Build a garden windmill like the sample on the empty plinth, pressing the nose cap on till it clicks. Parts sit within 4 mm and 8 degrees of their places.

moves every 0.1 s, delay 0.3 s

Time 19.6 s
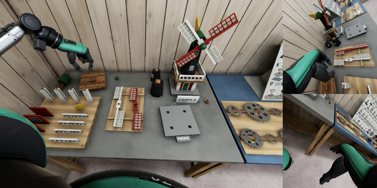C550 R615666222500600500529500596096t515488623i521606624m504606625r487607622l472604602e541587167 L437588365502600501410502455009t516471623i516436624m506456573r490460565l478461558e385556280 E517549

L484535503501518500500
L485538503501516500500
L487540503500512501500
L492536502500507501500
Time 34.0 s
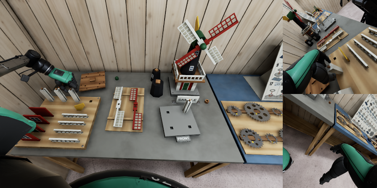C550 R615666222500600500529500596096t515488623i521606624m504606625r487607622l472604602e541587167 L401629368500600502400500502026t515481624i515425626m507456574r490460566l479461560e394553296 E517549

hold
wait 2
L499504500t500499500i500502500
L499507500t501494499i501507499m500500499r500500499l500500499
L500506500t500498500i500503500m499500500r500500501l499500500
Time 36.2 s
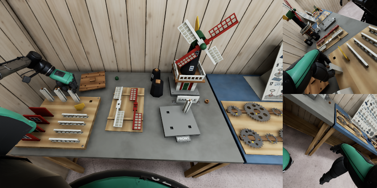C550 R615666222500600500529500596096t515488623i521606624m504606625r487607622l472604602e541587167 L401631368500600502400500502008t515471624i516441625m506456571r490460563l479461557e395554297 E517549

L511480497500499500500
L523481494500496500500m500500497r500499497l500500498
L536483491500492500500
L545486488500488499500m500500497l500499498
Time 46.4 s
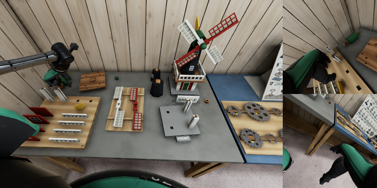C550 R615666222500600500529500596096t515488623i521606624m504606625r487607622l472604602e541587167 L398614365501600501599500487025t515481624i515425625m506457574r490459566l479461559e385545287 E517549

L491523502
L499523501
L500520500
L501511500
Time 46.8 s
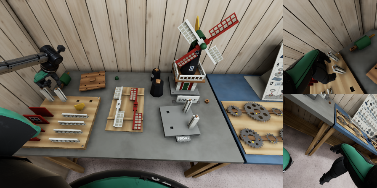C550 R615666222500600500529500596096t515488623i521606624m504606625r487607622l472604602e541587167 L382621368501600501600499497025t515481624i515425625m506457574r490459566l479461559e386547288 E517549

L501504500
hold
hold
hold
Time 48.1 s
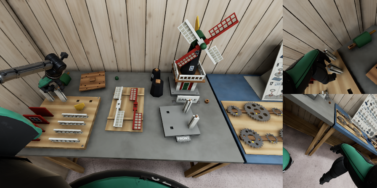C550 R615666222500600500529500596096t515488623i521606624m504606625r487607622l472604602e541587167 L382629369500600501600500497024t516481624i515426625m506457574r490459566l479461559e388551289 E517549

hold
Lt500496500i500504500
Lr500499500
Lt500496500i499504500
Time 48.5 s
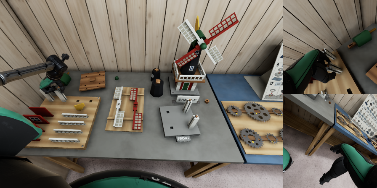C550 R615666222500600500529500596096t515488623i521606624m504606625r487607622l472604602e541587167 L382631368500600500600500497019t516477624i515429625m506457574r490460566l479461559e389552290 E517549

Lt500496500i500504500
Li500504500
Lt500497500i500504500
Lt500497499i500504499
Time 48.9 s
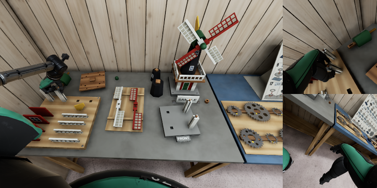C550 R615666222500600500529500596096t515488623i521606624m504606625r487607622l472604602e541587167 L382631368500600500600500497012t515472624i515434625m506457574r490460566l479461559e389552290 E517549

Lt501488496i502511496m500500497r500500497l500499498
Lt502481493i503518493l501500497
L500499500t502480493i503519493m500500497r500500497l501499497
L500492500m500500497r500500497l501499498
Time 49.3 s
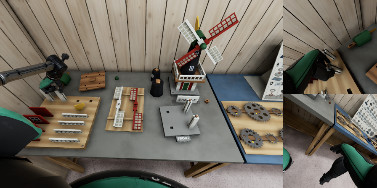C550 R615666222500600500529500596096t515488623i521606624m504606625r487607622l472604602e541587167 L382631368500600500600500497008t515470624i515437625m506457574r490459566l479461559e389552290 E517549

L500484500m500500497l500500498
L504480500m500500497r500500497l500500498
L511480499500501500500m500500497r500500497l500500498
L525481497500504500500
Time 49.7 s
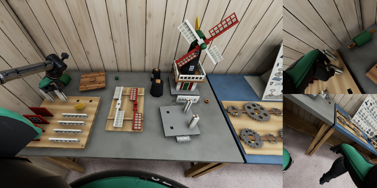C550 R615666222500600500529500596096t515488623i521606624m504606625r487607622l472604602e541587167 L382629368500600500600500497006t516468624i515438625m506456570r490459562l479460556e389551289 E517549

L538483495500508500500m500500497r500499497l500499498
L547486494500512500500
L551489493500514500500m500500497l500499498
L554491493500515500500r499499499e503500505
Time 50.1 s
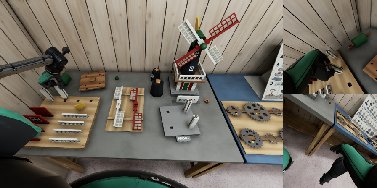C550 R615666222500600500529500596096t515488623i521606624m504606625r487607622l472604602e541587167 L389621368500600501600500493006t516468624i515438625m506456567r491460559l479460554e387549288 E517549

L555492493499516499500
L554494493499516499500m500499499r499499499l500499499
L554495492500516500500
L555496492500516500500
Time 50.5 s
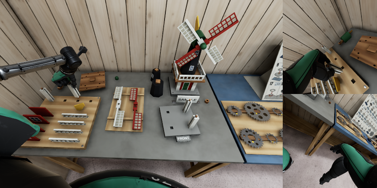C550 R615666222500600500529500596096t515488623i521606624m504606625r487607622l472604602e541586167 L411616365500600501596501473006t516468624i515438625m507456564r490458557l478459551e387548289 E517549

L555497493499516500500
L554497493499515500500
L554497493500515499500e519511516
L555498493500516499500e521510516
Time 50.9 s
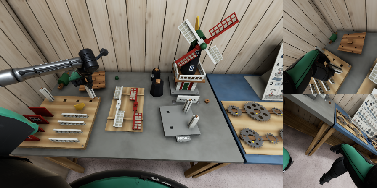C550 R615666222500600500529500596096t515488623i521606624m504606625r487607622l472604602e541586167 L434614361500600501587500451007t516468624i515438625m507455563r490458556l478458551e391552293 E517549

L555499493500516500500e524512517
L555499492500516500500e526513516
L555500492500516499500e528513516
L554499493500516499500e530510515
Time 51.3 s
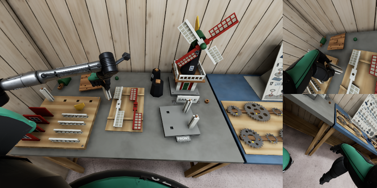C550 R615666222500600500529500596096t515488623i521606624m504606625r487607622l472604602e541587167 L457614358500600500574500432007t516468624i515438625m507455563r490458556l478458551e399557300 E517549

L554501492500516500500e532510515
L555501493500516500500e534509514
L555503492500515499500e535509512
L554502493500515499500e535506510
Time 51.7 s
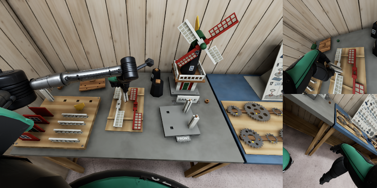C550 R615666222500600500529500596096t515488623i521606624m504606625r487607622l472604602e541587167 L480614355500600500556500417007t516468624i515438625m507455563r490458556l478458551e411562307 E517549

L554503493500516499500e535505509
L554505493500516500500e536505507
L554506492501516500500e537504505
L553508492501515499500e537503503
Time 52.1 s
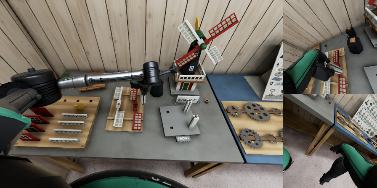C550 R615666222500600500529500596096t515488623i521606624m504606625r487607622l472604602e541587167 L504615352500600500536500407007t516468624i515438625m507455563r490458556l478458551e426566312 E517549

L550511493500514499500e535504501
L540514495500510499500e530505498
L529516496500505499500e524505496
L516518497500502499500
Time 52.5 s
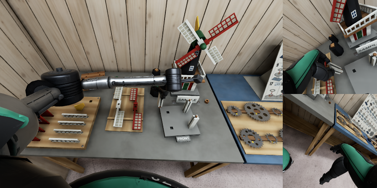C550 R615666222500600500529500596096t515488623i521606624m504606625r487607622l472604602e541587167 L526618349500600500514500401007t516468624i515438625m507455563r490458556l478458551e443567315 E517549

L506517499
L501510500
hold
hold
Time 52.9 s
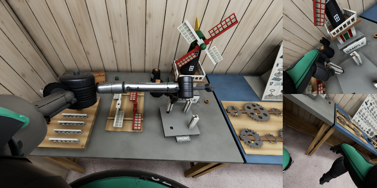C550 R615666222500600500529500596096t515488623i521606624m504606625r487607622l472604602e541587167 L537625347500600500506500400007t516468624i515438625m507455563r490458556l478458551e453570313 E517549

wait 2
L500501500501501500500
L499503500501501501500
L499504500
L500503500
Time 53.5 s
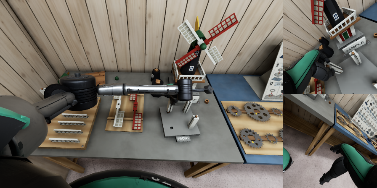C550 R615666222500600500529500596096t515488623i521606624m504606625r487607622l472604602e541587167 L537627347500600500506500400007t516468624i515438625m507455563r490458556l478458551e454571313 E517549

L500503500t500482494i503519493r500499500
L500503500
L500505500
L500506500
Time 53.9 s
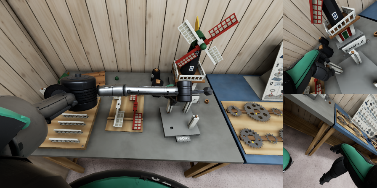C550 R615666222500600500529500596096t515488623i521606624m504606625r487607622l472604602e541587167 L537628347499600501505501400007t516468624i515438625m507455563r490458556l478458551e454571312 E517549

hold
L500501500500501500500
hold
hold
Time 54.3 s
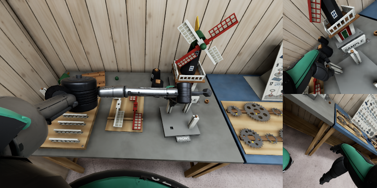C550 R615666222500600500529500596096t515488623i521606624m504606625r487607622l472604602e541587167 L537630348499600501506501400007t514468624i515438625m507455563r490457556l478458551e454572312 E517549

L499503500t503481494
L499507500t502486495i503515495
L500506500t501495499i501505499
Lt499500500i500499500
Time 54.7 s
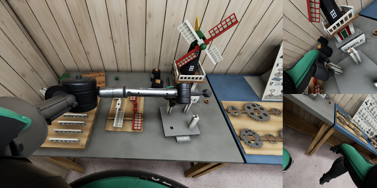C550 R615666222500600500529500596096t515488623i521606624m504606625r487607622l472604602e541587167 L537631348499600501505501400007t514468624i515438625m507455563r490457556l478458551e454572312 E517549

Lt499501500
Lt500502500i500498500
Lt500502500i500498500
Lt500506500i500494500m500500502r500501501l500501501
Lt501506500m500501506r500500503l501503503
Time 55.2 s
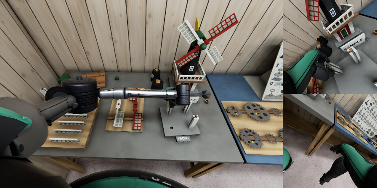C550 R615666222500600500529500596096t515488623i521606624m504606625r487607622l472604602e541587167 L537632348499600501505501400009t514469624i515436625m507455563r490457556l478458551e454573311 E517549

Lm500500506r500502506l501503506
Lm500500506r500501503l500501504
L500498500t500503500i500498500m500500505r500503504l500500502
L500489500m500501504r500502503l501501502
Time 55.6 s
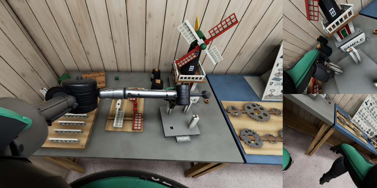C550 R615666222500600500529500596096t515488623i521606624m504606625r487607622l472604602e541587167 L537633348499600501505501400017t514475624i515431625m507456565r490458557l478459552e454573311 E517549

L499479500t500504500i500497500l501501503
L498473500m500500502r500500502l500500502
L495473500l500500501e494489507
L486475502i500499500r500499501l500499501e485489508
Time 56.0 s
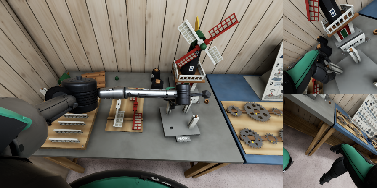C550 R615666222500600500529500596096t515488623i521606624m504606625r487607622l472604602e541587167 L537631347499600501505501400021t515478624i515428625m507456573r490461563l478461556e454572312 E517549

L474480504r500499501e473491506
L461484506e461492503
L451487506r500500501e452491499
L446490506e447491495
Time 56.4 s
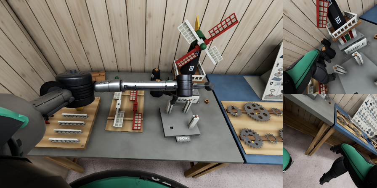C550 R615666222500600500529500596096t515488623i521606624m504606625r487607622l472604602e541587167 L534620348499600501505501400025t515481624i515426625m507456574r490460565l478461559e450568314 E517549

L445492506499501500500e447489491
L446494507e448487487
L446494507500501500500e450485483
L446496507e451482480
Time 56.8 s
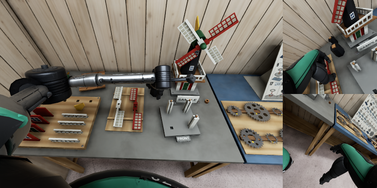C550 R615666222500600500529500596096t515488623i521606624m504606625r487607622l472604602e541587167 L515614350500600501505501400025t515481624i515425625m507456574r490460566l478461559e431564314 E517549

L445497507e453482476
L445497507499501500500e456480473
L445497507
L445497507
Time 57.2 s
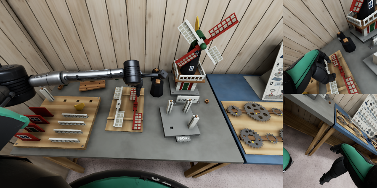C550 R615666222500600500529500596096t515488623i521606624m504606625r487607622l472604602e541587167 L492611353500600501503501400025t515481624i515425625m507456574r490460566l478461559e409558307 E517549

L446498506500501500500
L446499507
L445499507
L445499507
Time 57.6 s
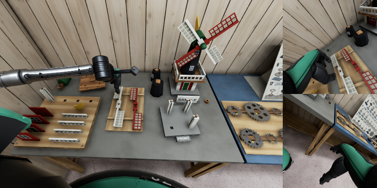C550 R615666222500600500529500596096t515488623i521606624m504606625r487607622l472604602e541587167 L469610356500600501502501400025t515481624i515425625m507456574r490460566l478461559e392549295 E517549

L445499507500501500500
L445500507
L445501507
L446501507500501500500
